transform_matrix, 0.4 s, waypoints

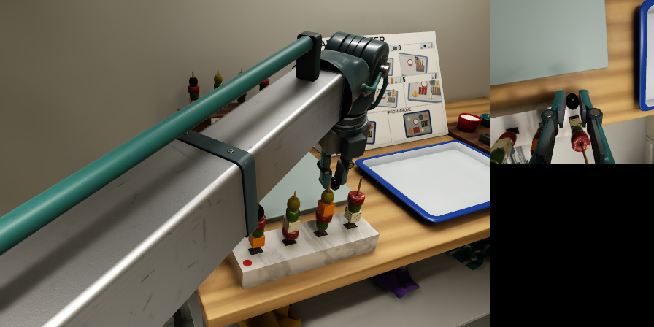R 492 -703 102, 20 -18 -96, -11 -98 16, 19. Base. Camera 70 -347 442, 79 -34 -52, -38 -92 3
matrix: 0.973 -0.113 0.203 0.492 -0.077 -0.981 -0.178 -0.703 0.220 0.158 -0.963 0.102; gripper: 0.019
base: 0.000 0.000 0.000

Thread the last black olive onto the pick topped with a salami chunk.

matrix: 0.833 -0.166 0.527 0.490 -0.064 -0.977 -0.205 -0.703 0.549 0.137 -0.824 0.141; gripper: 0.014
